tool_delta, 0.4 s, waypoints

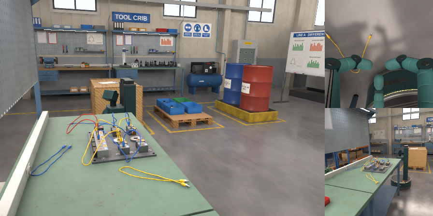R -903 1084 2230, 0 100 0, 44 0 90, 27, tips 0 -22 137, 19 11 137, -19 11 136. Base. Camera 1414, 1 24 97, 100 -2 0

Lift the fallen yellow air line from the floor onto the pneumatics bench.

R479483640499498496501t500500500i500500500m500500500
